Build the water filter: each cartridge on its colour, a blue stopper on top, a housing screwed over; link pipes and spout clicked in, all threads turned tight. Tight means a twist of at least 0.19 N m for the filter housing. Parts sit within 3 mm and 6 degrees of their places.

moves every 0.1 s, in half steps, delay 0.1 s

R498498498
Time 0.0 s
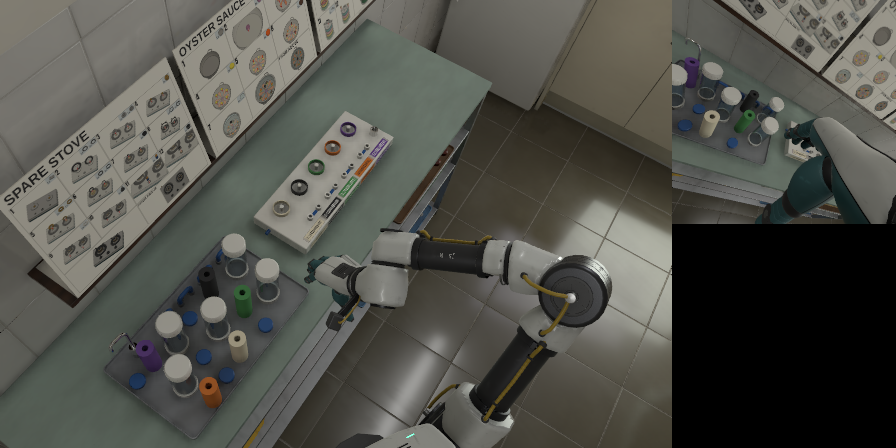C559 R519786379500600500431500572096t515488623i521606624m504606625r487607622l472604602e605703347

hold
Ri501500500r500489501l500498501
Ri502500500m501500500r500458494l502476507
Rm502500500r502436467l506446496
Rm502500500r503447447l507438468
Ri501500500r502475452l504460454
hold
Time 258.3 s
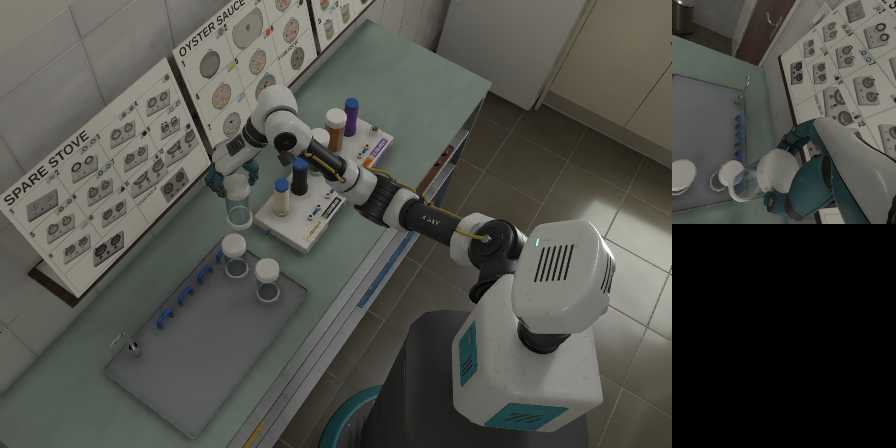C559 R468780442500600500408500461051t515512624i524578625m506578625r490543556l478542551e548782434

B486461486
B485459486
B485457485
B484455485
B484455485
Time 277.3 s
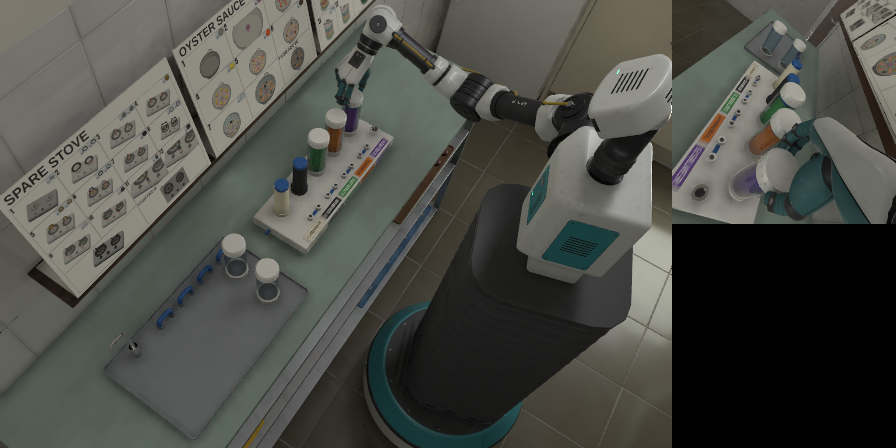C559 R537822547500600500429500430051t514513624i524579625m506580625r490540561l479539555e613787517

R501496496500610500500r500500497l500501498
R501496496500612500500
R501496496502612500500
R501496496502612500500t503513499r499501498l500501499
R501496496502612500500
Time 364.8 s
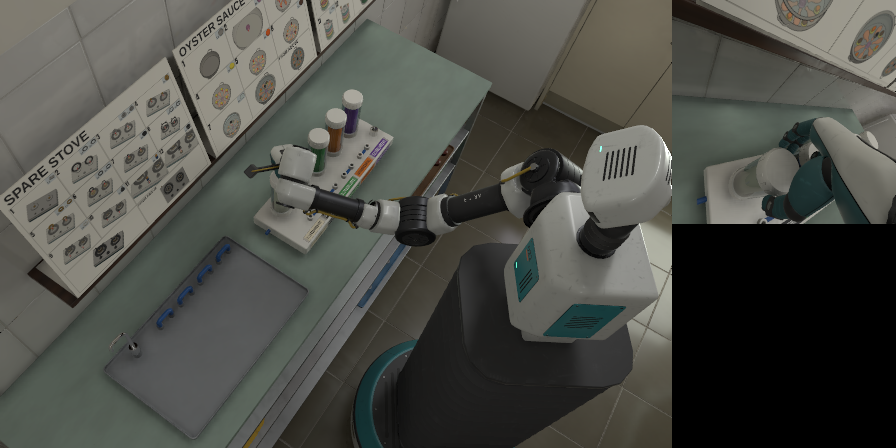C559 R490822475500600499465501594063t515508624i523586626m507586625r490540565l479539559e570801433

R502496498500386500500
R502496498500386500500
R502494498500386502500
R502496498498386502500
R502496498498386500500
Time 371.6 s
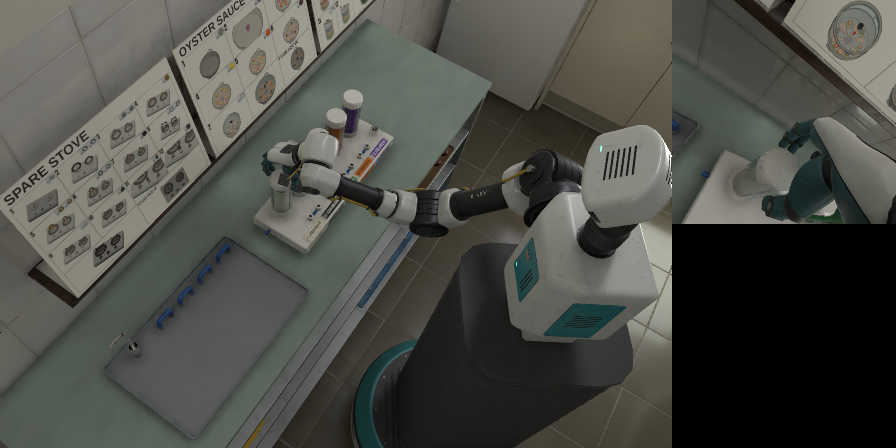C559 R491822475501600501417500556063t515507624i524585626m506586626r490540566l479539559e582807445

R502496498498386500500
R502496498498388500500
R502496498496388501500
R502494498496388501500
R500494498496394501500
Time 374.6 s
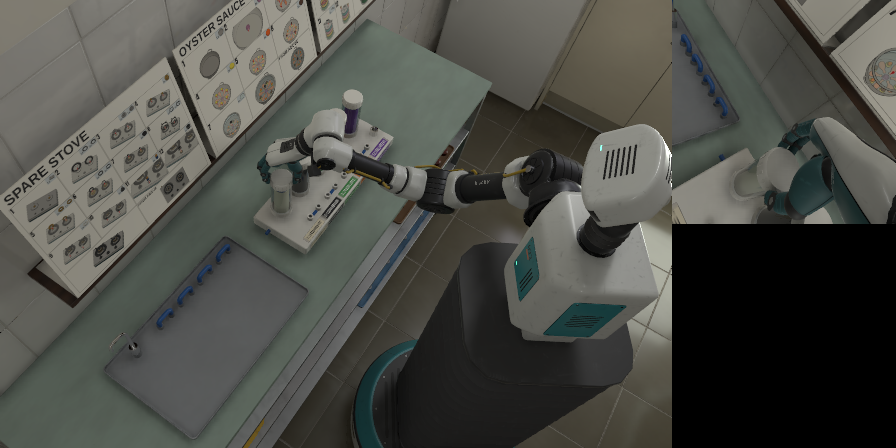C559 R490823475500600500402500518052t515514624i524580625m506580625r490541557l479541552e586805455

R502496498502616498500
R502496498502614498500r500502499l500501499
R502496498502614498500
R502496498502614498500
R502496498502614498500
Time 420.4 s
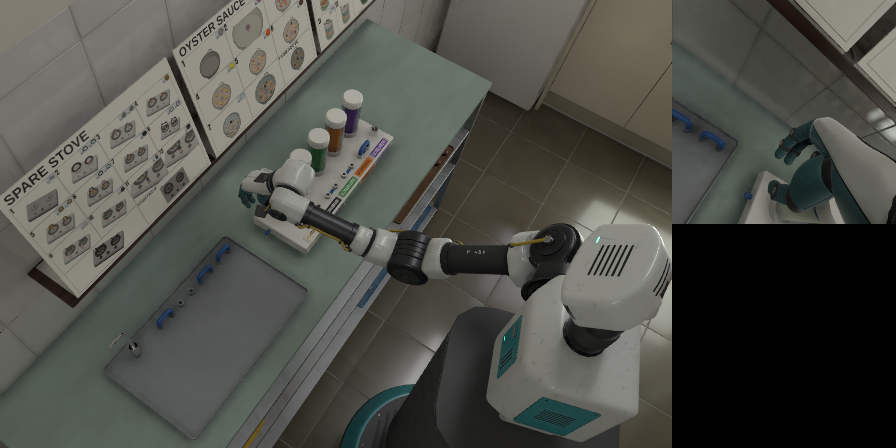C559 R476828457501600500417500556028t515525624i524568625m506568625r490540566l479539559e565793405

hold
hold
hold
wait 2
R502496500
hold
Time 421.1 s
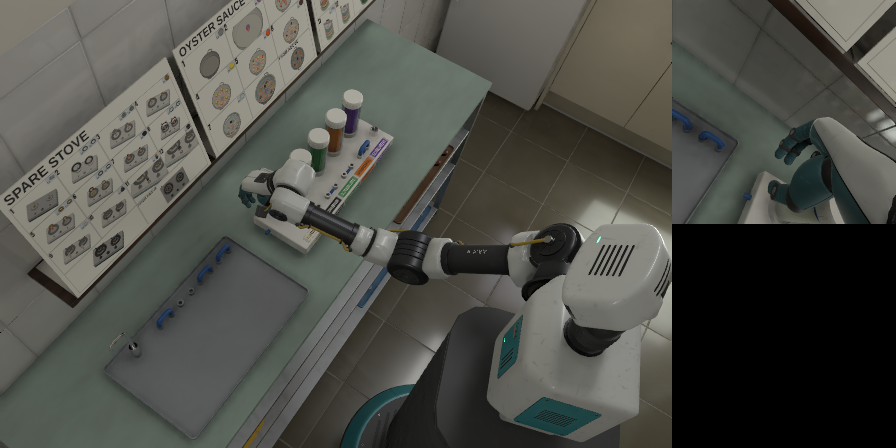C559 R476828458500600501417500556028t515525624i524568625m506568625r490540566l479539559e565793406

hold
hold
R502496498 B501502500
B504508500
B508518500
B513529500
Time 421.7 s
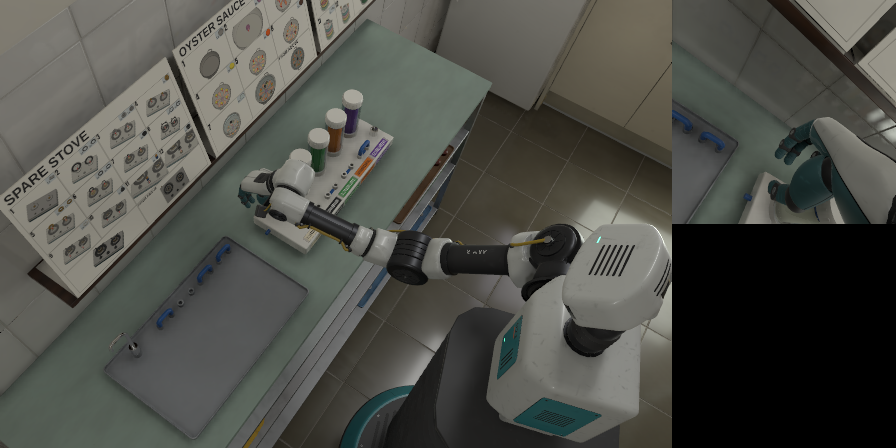C559 R475829457500600500417500556028t515525624i524568625m506568625r490540566l479539559e564793405

B518539500
B522548500
B525555500
B527559500
B528562500
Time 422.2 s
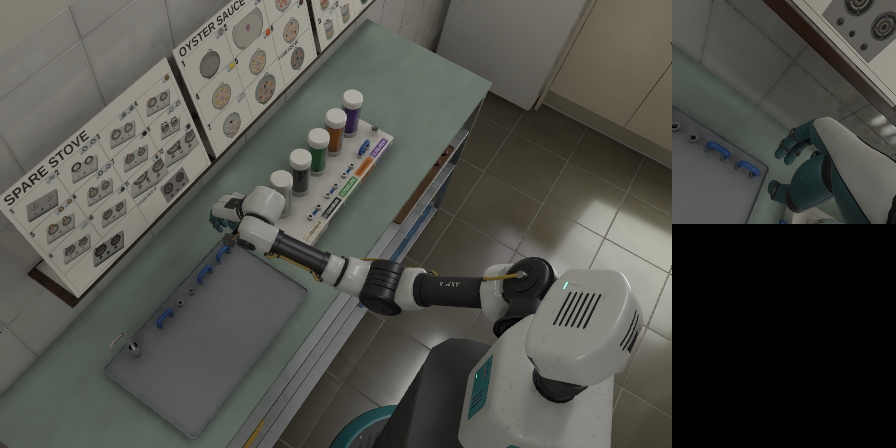C559 R458828436500600501417500556028t515525624i524568625m506568625r490540566l479539559e549793387

B529563499
B529563499
B527560500
B526557500
B523551500
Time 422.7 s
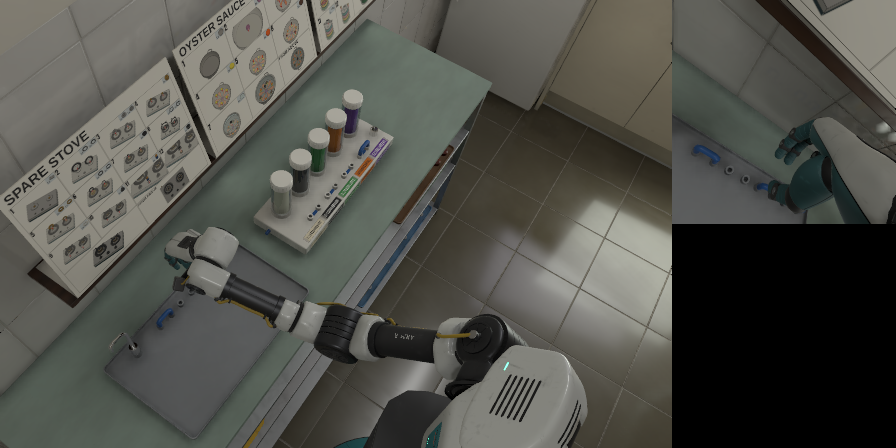C559 R435829410500600501417500556028t515525624i524568625m506568625r490540566l479539559e527793361

B520544500
B515534500
B511523500
B506513500
R505498505498500500500
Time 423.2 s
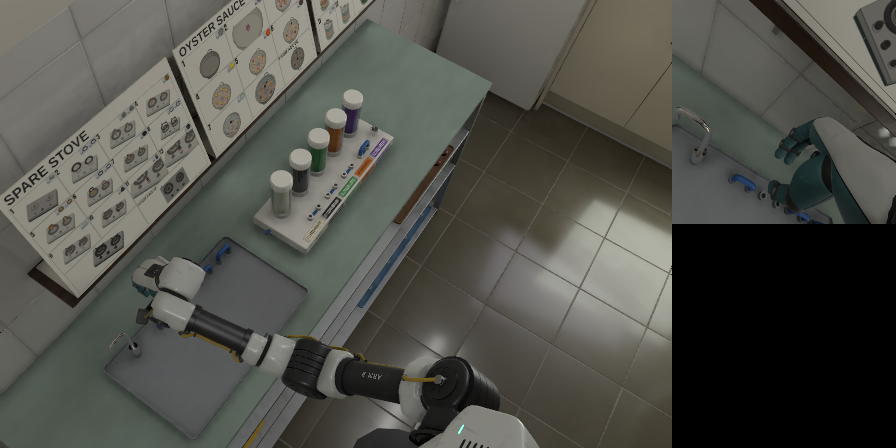C559 R422828395500600501417500556028t515525624i524568625m506568625r490540566l479539559e512793344

R505498503
hold
hold
hold
hold
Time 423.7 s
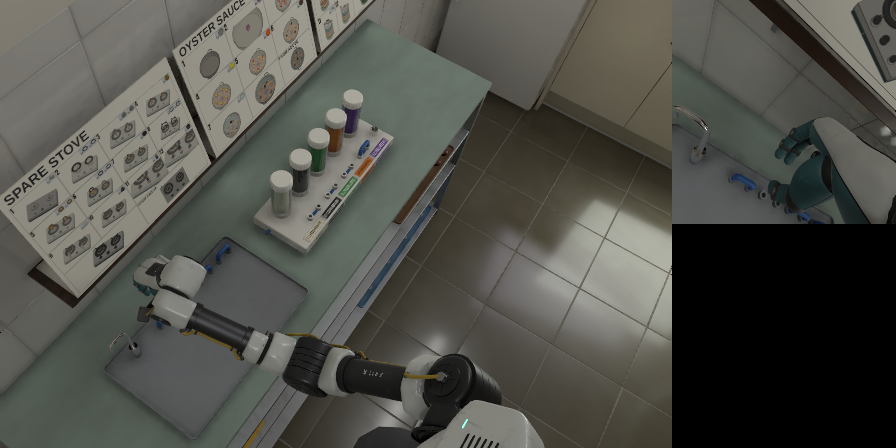C559 R422829396500600500417500556028t515525624i524568625m506568625r490540566l479539559e511793343

hold
hold
hold
hold
hold
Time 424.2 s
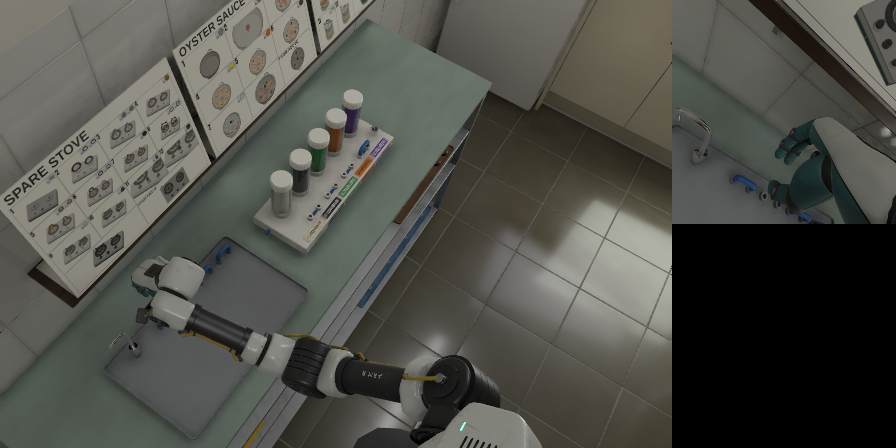C559 R422829395500600500417500556028t515525624i524568625m506568625r490540566l479539559e511793343

R502510498
R500526498
R500548500
R500560500
R502568500
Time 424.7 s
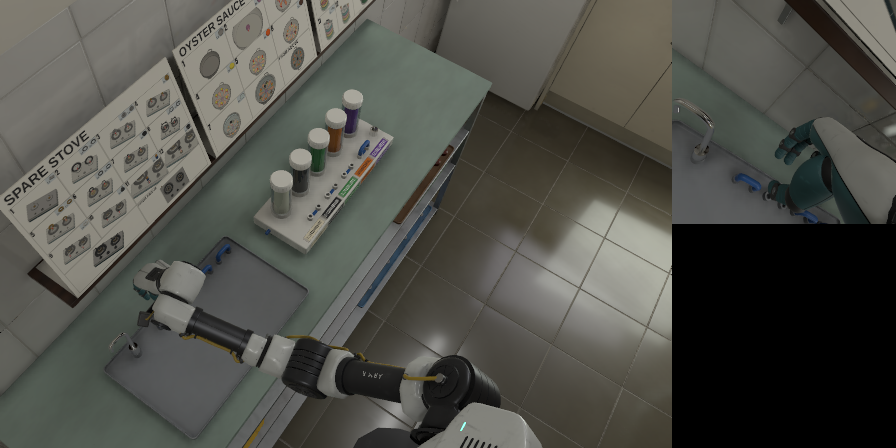C559 R422836396500600500417500556028t515525624i524568625m506568625r490540566l479539559e511793343

R502566498
R502566498
R502562498
R502550498
R502534498
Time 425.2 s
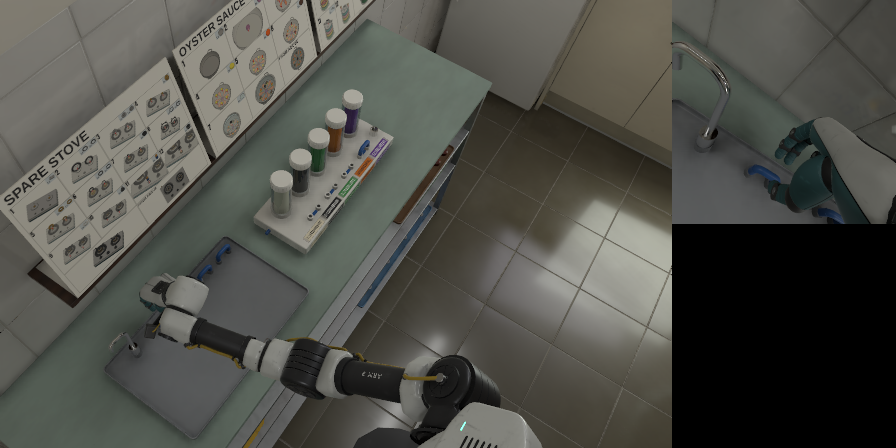C559 R422853396501600500417501556028t515525624i524568625m506568625r490540566l479539559e511793342

R501522496
R501514496
hold
R502500498
hold
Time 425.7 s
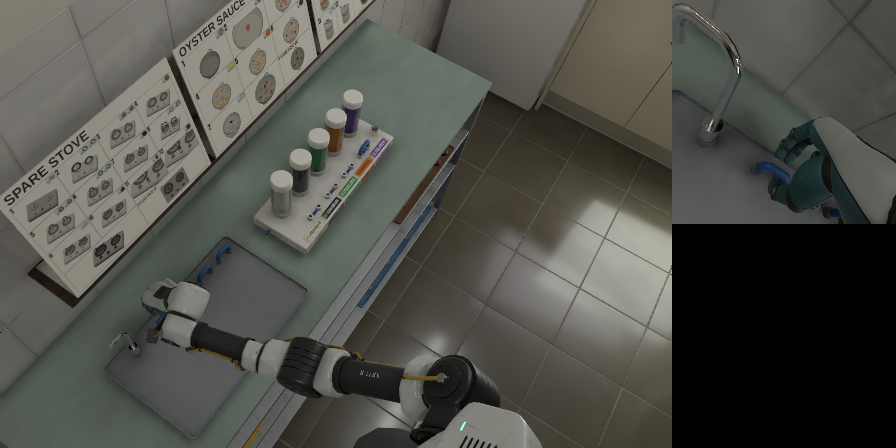C559 R422858396500600500417500556028t515525624i524568625m506568625r490540566l479539559e509791342

hold
R502494498
hold
hold
R504494497
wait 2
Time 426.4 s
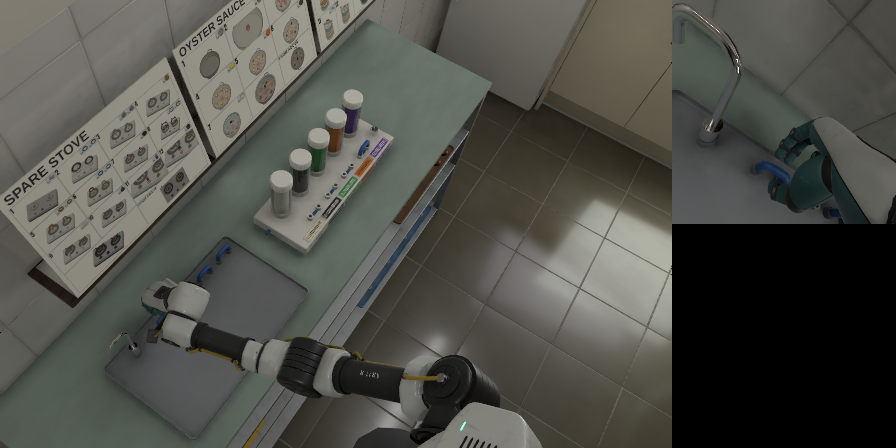C559 R422858396500600500417500556028t515525624i524568625m506568625r490540566l479539559e509791342

R501496496
hold
hold
Rt500505500i500495500m500495500
hold
Rt500505500i500495500m500495500
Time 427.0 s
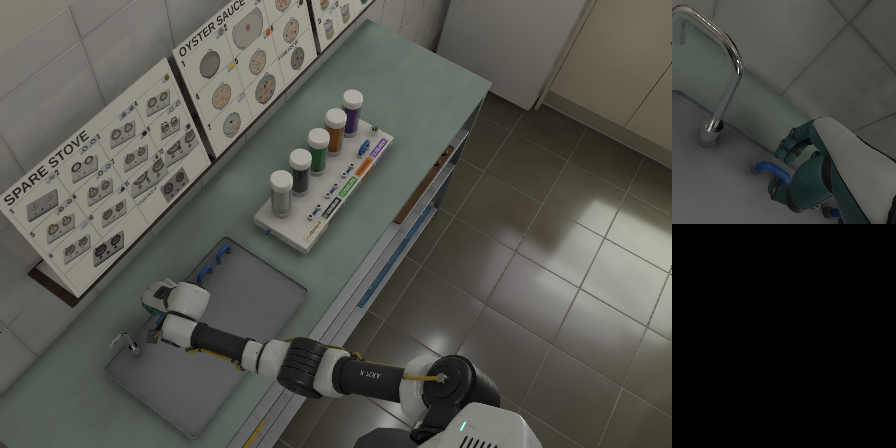C559 R422858395500600500417500556026t515526624i524567625m506567625r490540566l479539559e509791342

Rt500505500i500495500m500495500
Rt500504500i500495500m500495500
Rt500505500i500495500m500495500
Rt500505500i500494500m500495500
Rt500505500i500494500m500495500
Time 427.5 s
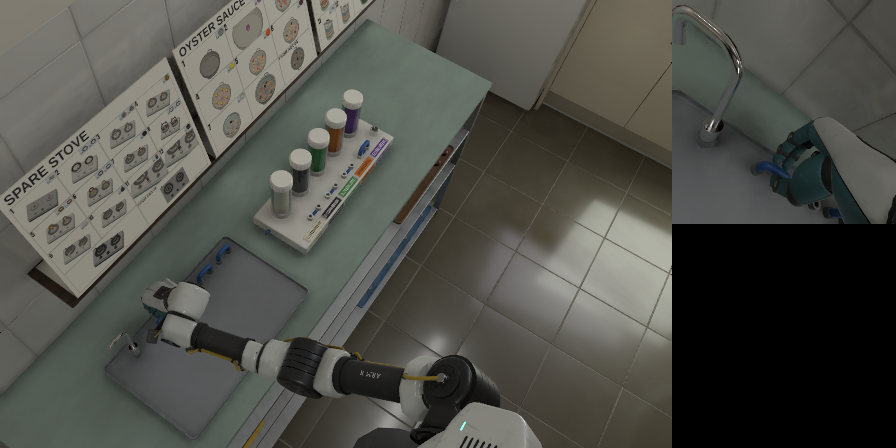C559 R422858395500600500417500556010t515533625i524559626m506559625r490540566l479539559e509791342

Rt500505498i499497499m500498499
Rt501515495i498494497m500494497r500500498l500500498
Rt503524490i497490495m499491494r500500497
Rt503526489i498488495m499489494l500500497
R502492498t503526489i498487495m499488494r500500497
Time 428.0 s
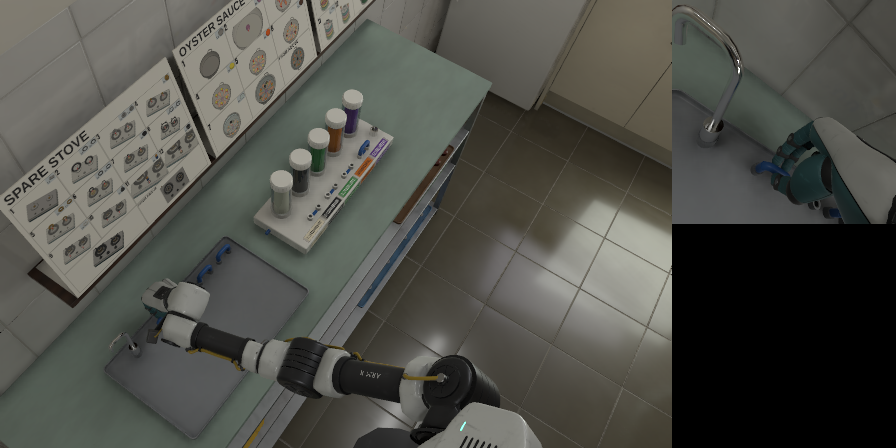C559 R422858395500600500417500556006t515536624i523557625m506557625r490540564l479539558e509791342

R502486498t503525490r500500497l501501498
R502478498l501501498
R502472498r500500497l501501498
R509464505500498500500
R523456518500496500500r500501497l500500498
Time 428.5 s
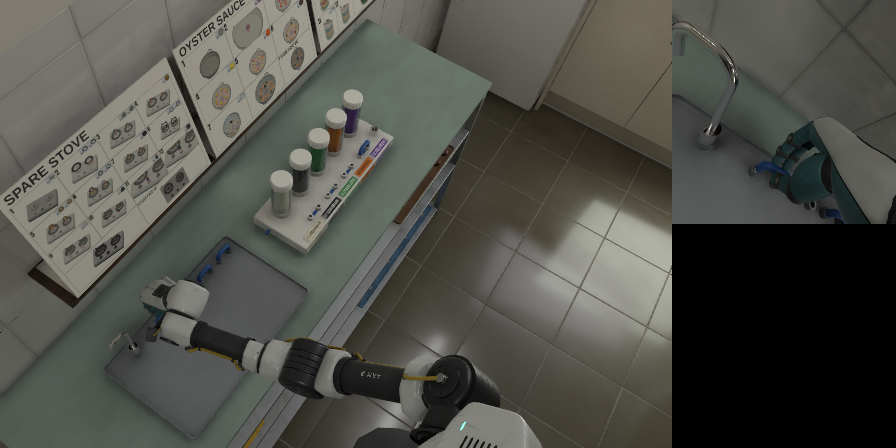C559 R422855395500600500417500556006t515536624i524557626m506557625r490540560l479540555e510792342

R541446538500494500500
R556438553500492500500l500500498
R566434564500490500500
R571432569500490500500r499501499l500501498
R573434571500490500500
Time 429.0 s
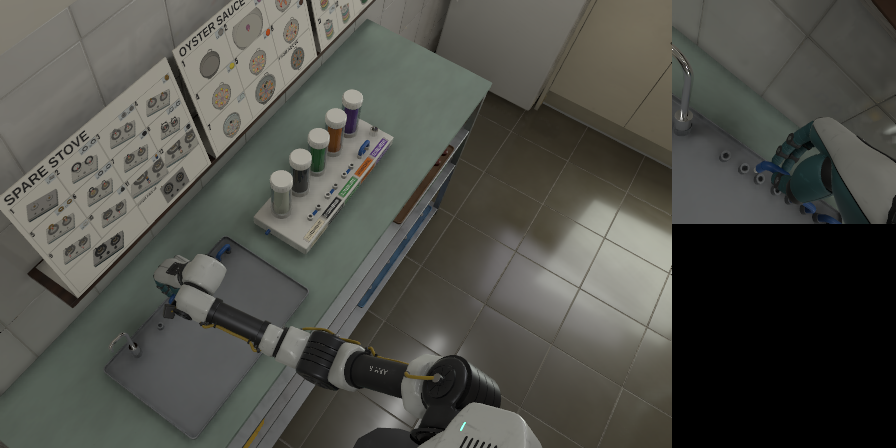C559 R432842406500600500414500552006t515536624i524557626m506557625r490541557l479540552e520798350

R573434569500488500500
R573436569500488500500r500501499
R573436571500486498500
R571436571498488498500
R571434571498488500500
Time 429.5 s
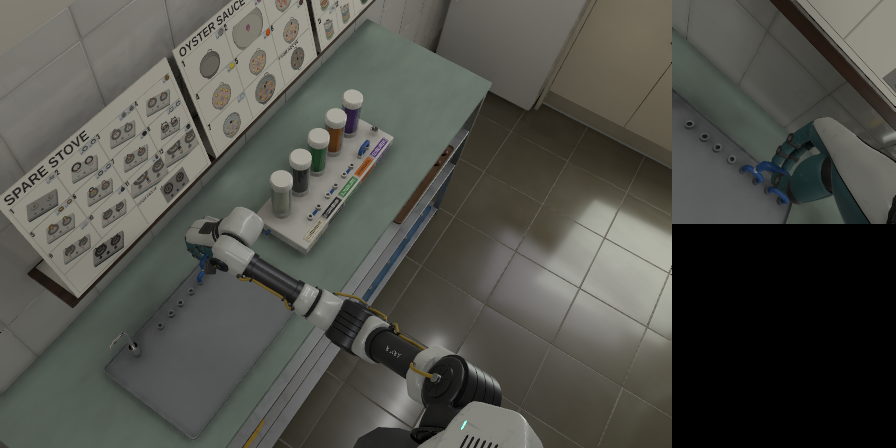C559 R449827424500600501410500543006t515536624i524557626m506557625r490542556l478541551e534796367

R571434571500490500500
R571434573500490500500
R569436571500492500500
R569438569500494500500
R561448559500496500500
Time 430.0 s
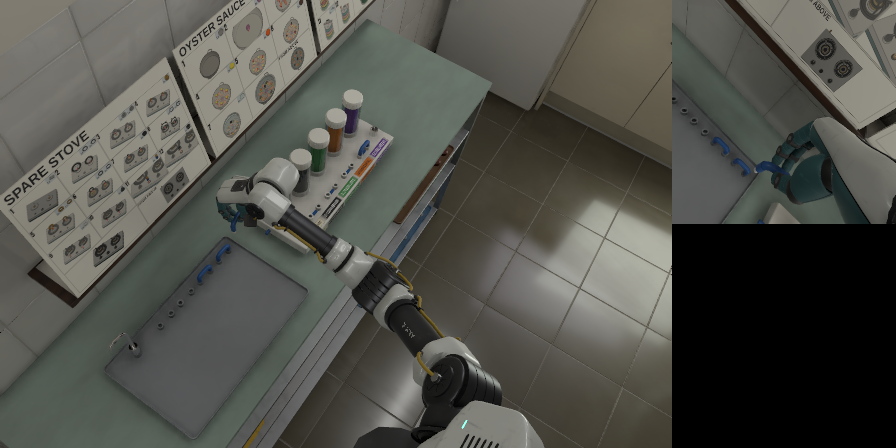C559 R467812442500600500406500535006t515536624i524557626m506557625r490543556l478541551e547784383

R546460543500496500500
R526476522
hold
hold
hold
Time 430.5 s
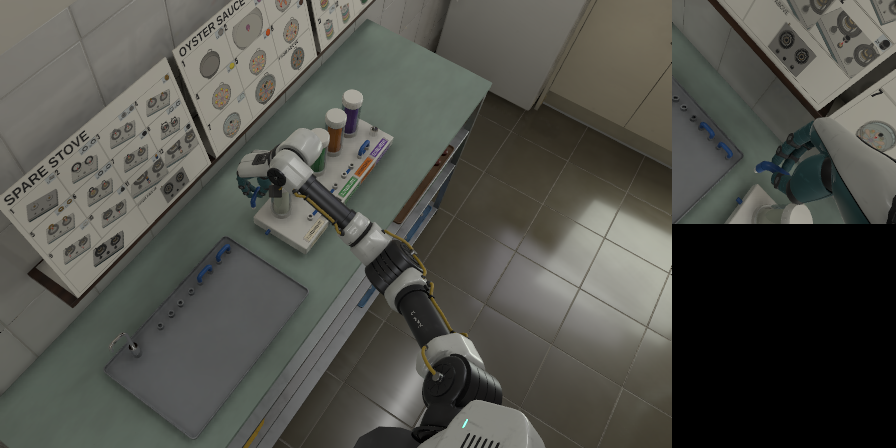C559 R476804452500600500405500532006t515536624i524557626m506557625r490543556l478541551e552776389

hold
hold
hold
R501498496
hold
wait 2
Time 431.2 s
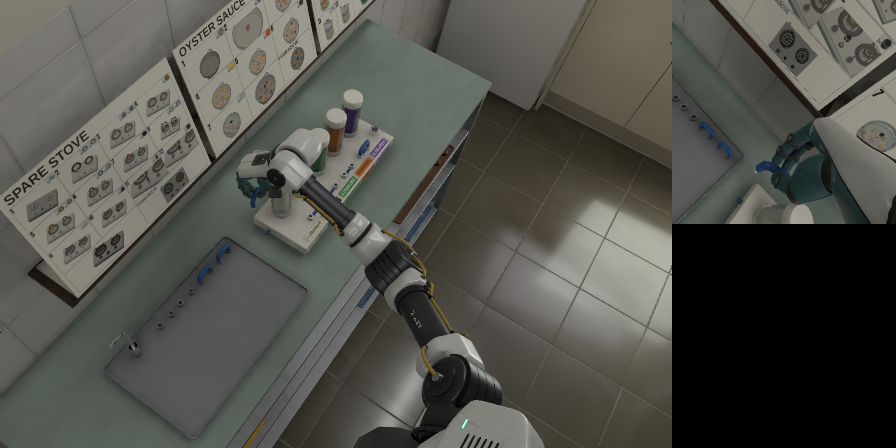C559 R476805452500600500405500532006t515536624i524557626m506557625r490543556l478541551e552776389

hold
Ri497486494 B501495496
B502486489
R504498501 B503476480
B503466473
B503459467
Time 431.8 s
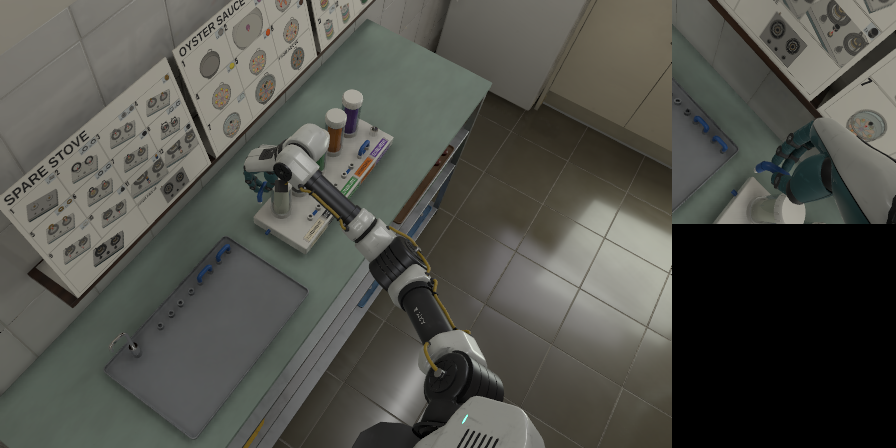C559 R482804458501600501406500535006t515536624i524556625m506557625r490543556l478541551e556776394

B504454463
B504451460
B504452461
B504455463
B504460467
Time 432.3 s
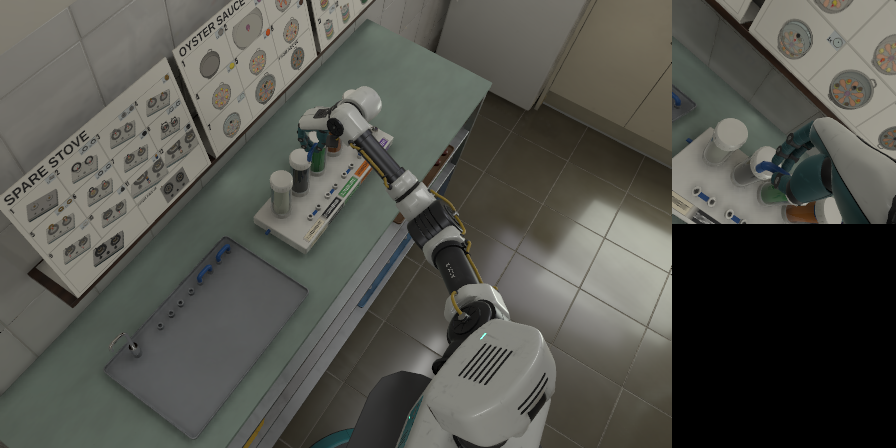C559 R513805491500600500412500547006t515536624i524556625m506557625r490543556l478541551e577776416

B503466472
B502475480
B502485487
hold
hold
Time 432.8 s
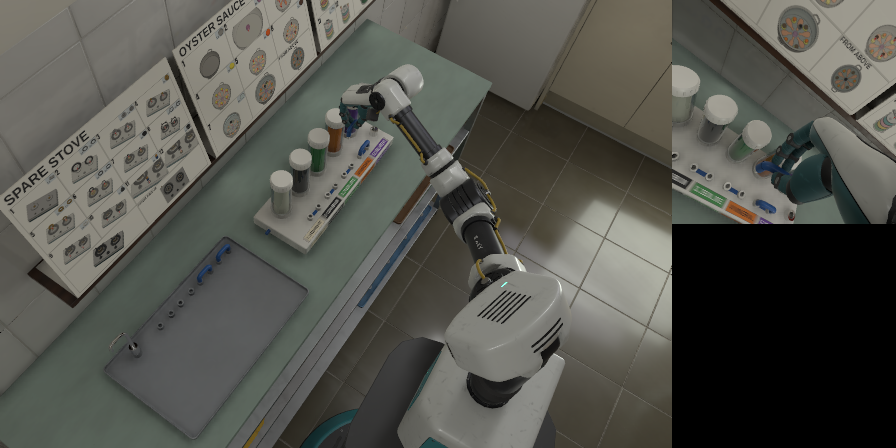C559 R536805510500600500416500554006t515536624i524556625m506557625r490543556l478541551e593777429

hold
hold
hold
hold
hold
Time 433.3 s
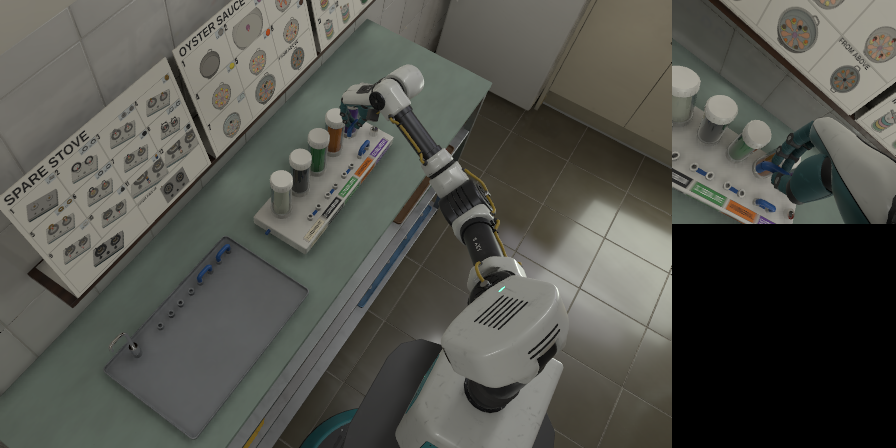C559 R535805509500600500416500554006t515536624i524556625m506557625r490543556l478541551e593776429

hold
hold
R501510496
R501528496
R502560498
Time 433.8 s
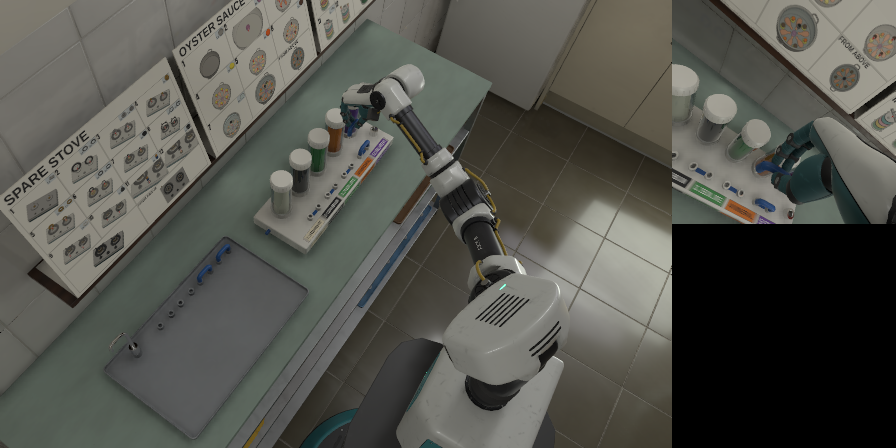C559 R536805509500600500416500554006t515536624i524556625m506557625r490543556l478541551e593777429

R502582498
R502602498
R501604496
R503604495
R503598495
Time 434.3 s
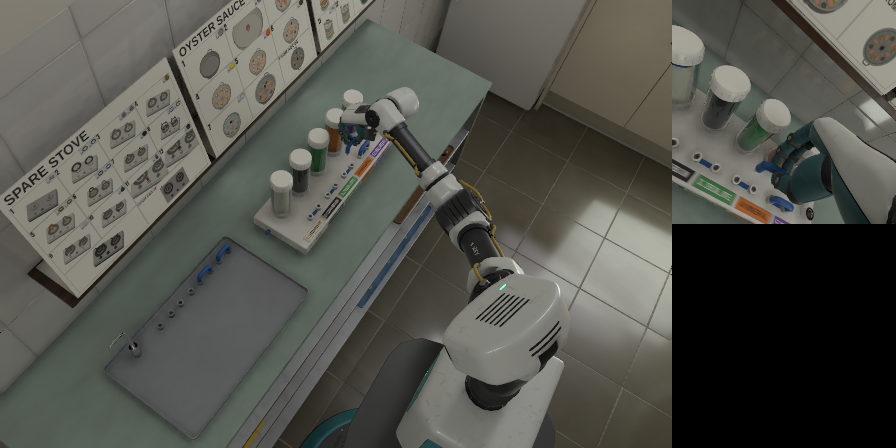C559 R536826509500600500416500554006t515536624i524556625m506557625r490543556l478541551e591783426

R501574496
R499546496
R501518496
hold
R501494496
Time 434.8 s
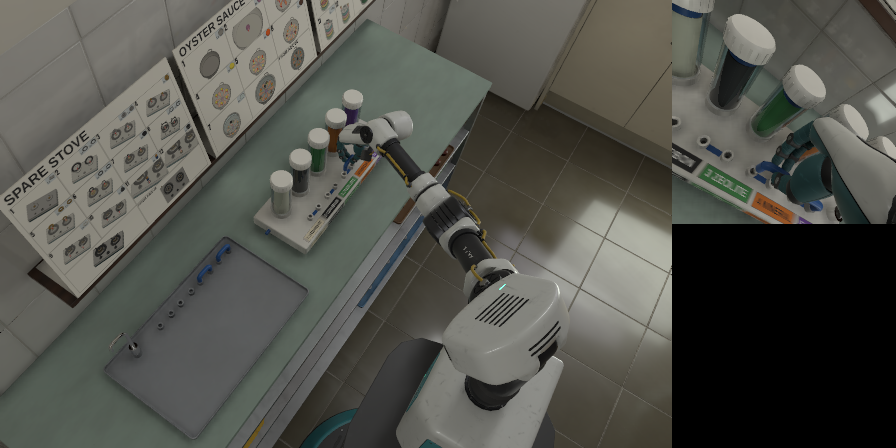C559 R536844509500600500416500554006t515536624i524556625m506557625r490543556l478541551e586786423

hold
hold
R501502496500504502500
R502506498503508506500
R502506498
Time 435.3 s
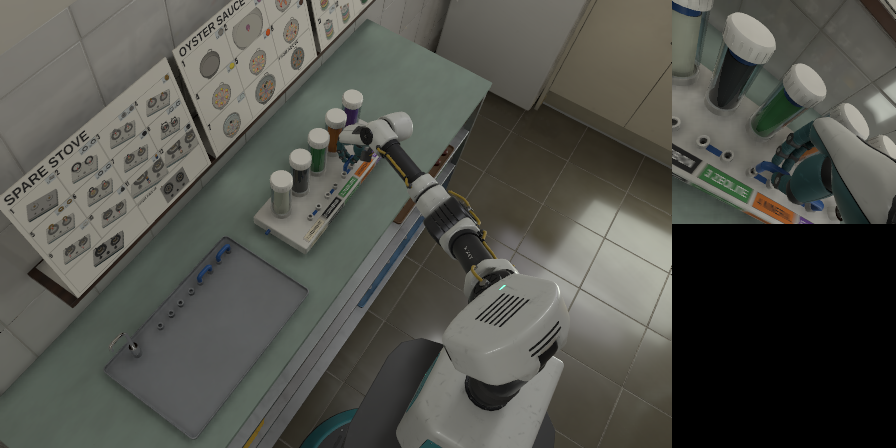C559 R536844509500600500417500556006t515536624i524556625m506557625r490543556l478541551e586786423

R501502496
R501502496t504525490
R501504496
R501504496
R499504496
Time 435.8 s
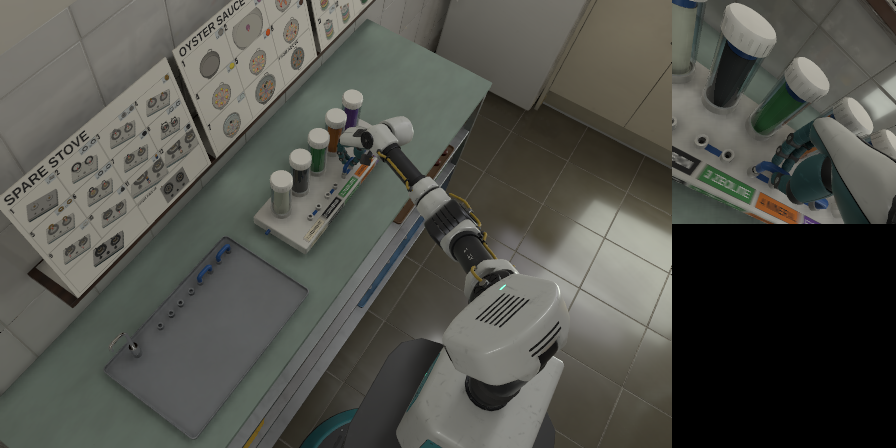C559 R536847510498600501418498557006t515536624i524556625m506557625r490543556l478541551e587787422

R501506496
R501506496
R501508496
R499506496
R501504496
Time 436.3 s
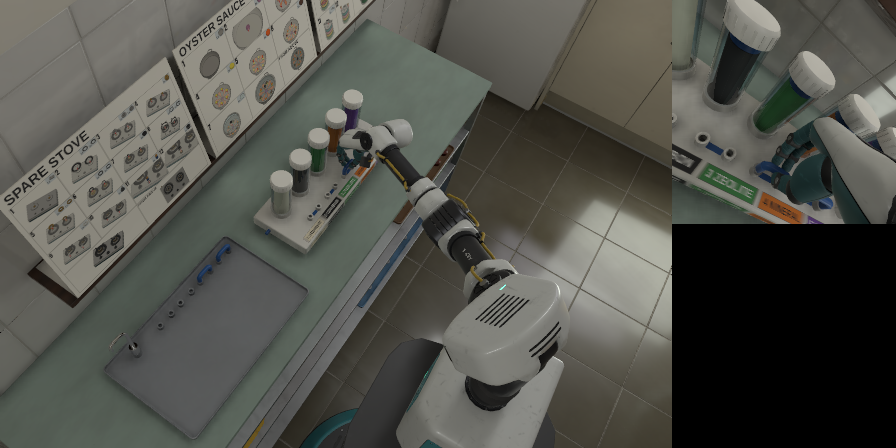C559 R536849510498600501418497557005t515536624i524556625m506557625r490543556l478541551e585787422

hold
hold
R501508496
R501512496
R501516496
R501522496
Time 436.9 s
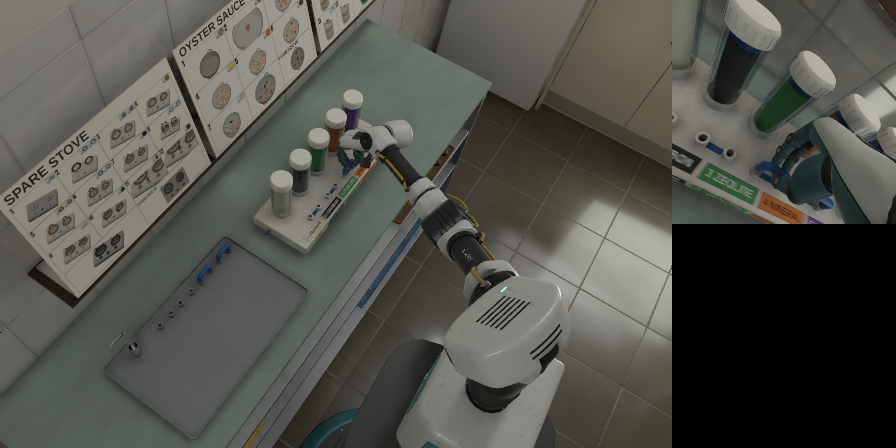C559 R536849510498600502418497557005t515536624i524556625m506556625r490543556l478541551e584787423

R501526496
R501528494t503526489i497488495
R501528496
R501524496
R501514496
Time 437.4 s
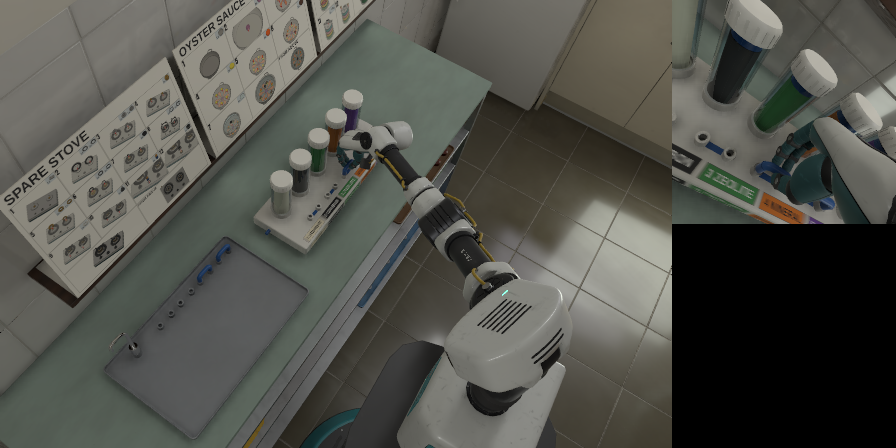C559 R536850510497600502418496557005t515535624i524555625m506556624r490543556l478541551e582786423

R501500494
R501492496
R501484496
R501484496
hold
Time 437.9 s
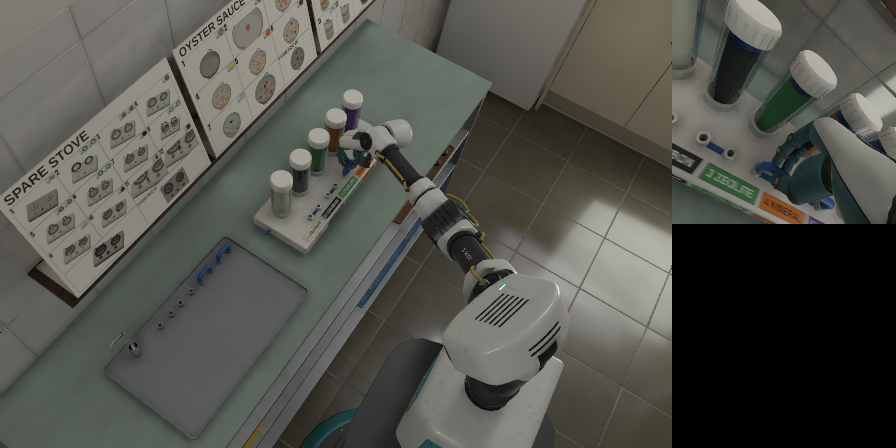C559 R536849509498600501418498557006t515535624i524556625m506556625r490543556l478541551e585787422

hold
Rt502520493i498491497m500491496
Rt501507498i499497499m500497499
Rt500499500i500501500m500501500
Rt500497500i500503500m499503500
Rt500496500i500505500m500505500
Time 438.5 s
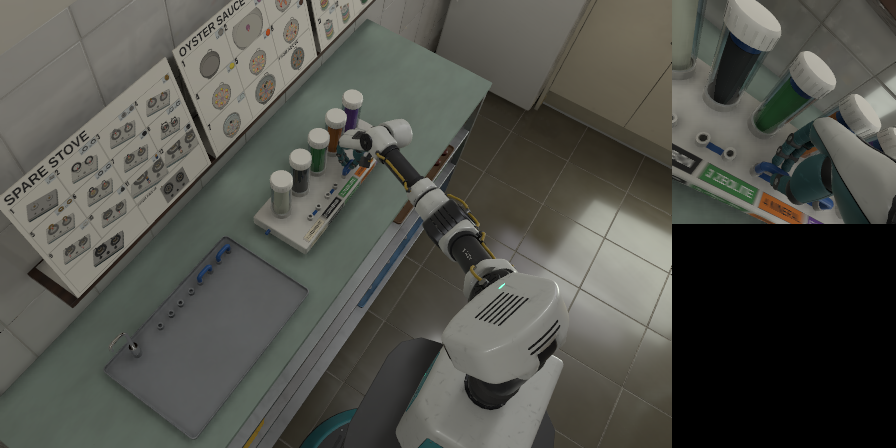C559 R536849510498600501418498557008t515534625i524556625m506557625r490543556l478541551e586788422

Rt500491499i500511500m500511500r500500503l500500503
Rt500493499i500509500m500509500r500499504l500499503
Rr500498507l501498506
Rt500499500r500499504l500499504
Rr500501504l500500503
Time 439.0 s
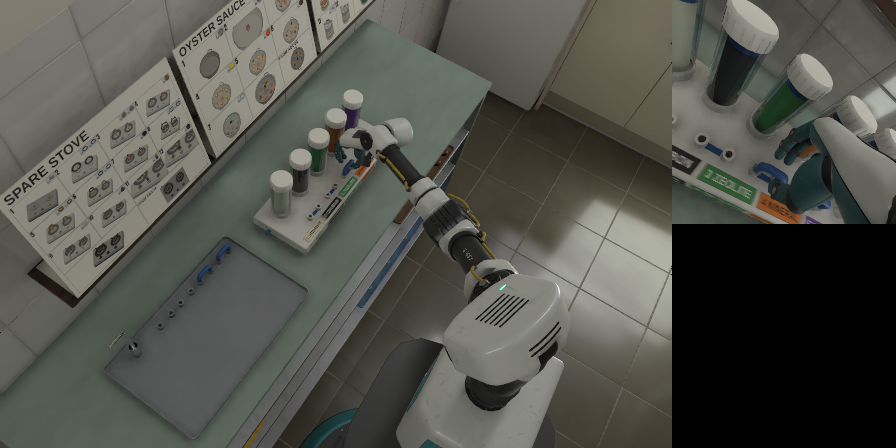C559 R536848510498600501418498557027t515525624i524567625m506568625r490541560l478540554e586787422

R501492494r500500502l500500502
R501480496r500500502
R501460496
R502428498r500499501l500500501
R501402494r500499501
